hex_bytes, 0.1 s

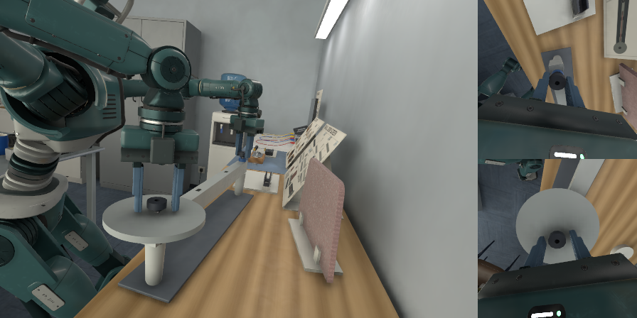R -113 182 416, -1 100 0, 94 1 33, 47. L 34 181 895, 0 100 -1, 76 -1 -65, 30. Base. Camera 337, 2 22 97, 99 -11 0

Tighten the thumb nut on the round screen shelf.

800800800800800800937800800800800800800C69800800800
